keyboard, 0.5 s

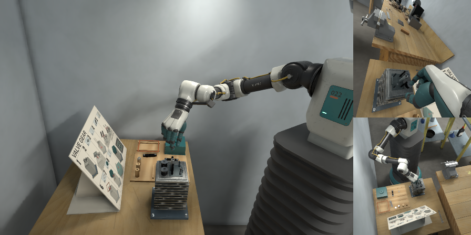R 31 456 705, -1 100 -8, -51 -7 -86, 11, tips 15 28 124, 15 65 125, 7 44 75, -10 40 66, -22 39 60. Base. Camera 698, 3 43 90, 100 -8 0

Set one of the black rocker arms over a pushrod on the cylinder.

> a23 f25 w35 e20 l4
